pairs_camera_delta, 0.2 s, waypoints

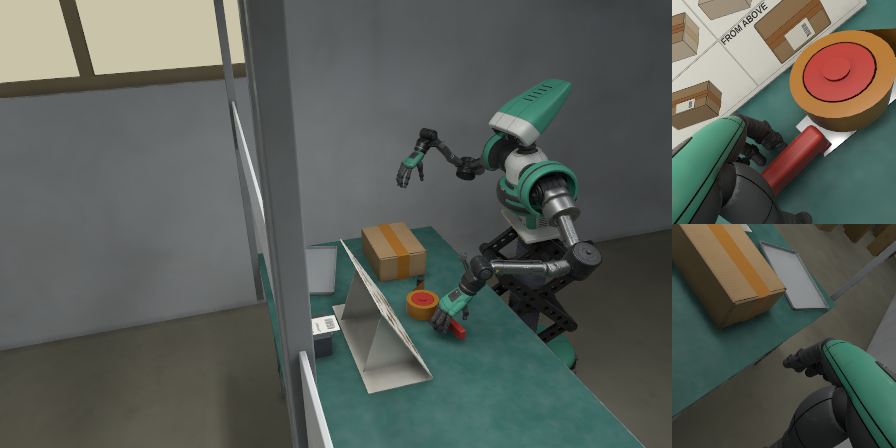R 346 -189 2164, 4 89 45, -79 30 -53, 96, tips 15 -12 123, 21 101 126, 4 106 125, -13 107 122, -27 103 103. L 375 310 1545, 23 81 54, 96 -29 2, 73, tips 16 -7 124, 21 -87 125, 4 -103 126, -12 -87 121, -28 -89 109. Base. Camera 1021, -5 -89 -45

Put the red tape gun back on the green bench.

R: position x=+0 y=+0 z=+0 thumb thumb_x=+0 thumb_y=+0 thumb_z=+0 index index_x=+0 index_y=+4 index_z=-1 middle middle_x=+0 middle_y=+0 middle_z=+0 little little_x=+0 little_y=+1 little_z=+0 | L: position x=-2 y=-34 z=-17 rotation rx=+0.1 ry=+0.2 rz=-0.3 grip=-4 thumb thumb_x=+0 thumb_y=+0 thumb_z=+0 index index_x=+0 index_y=+0 index_z=+0 middle middle_x=+0 middle_y=+11 middle_z=+0 ring ring_x=+0 ring_y=+0 ring_z=+0 little little_x=+0 little_y=+0 little_z=+0 | base forward=+0 left=+0 turn_left=+0.0
